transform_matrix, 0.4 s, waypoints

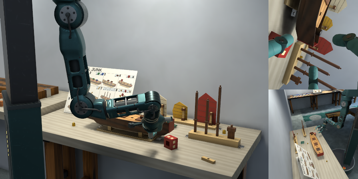R 454 18 868, 61 71 -37, 40 12 91, 74, tips 0 -46 152, 39 23 152, -39 23 152. Base. Camera -245 -1280 1377, 40 89 -24, 91 -41 0
matrix: -0.685 0.405 0.605 0.454 0.697 0.124 0.706 0.018 0.210 0.906 -0.367 0.868; gripper: 0.074; thumb: 0.000 -0.046 0.152; index: 0.039 0.023 0.152; middle: -0.039 0.023 0.152
base: 0.000 0.000 0.000

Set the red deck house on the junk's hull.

matrix: -0.377 0.526 0.762 0.480 0.781 -0.263 0.567 0.014 0.498 0.809 -0.312 0.855
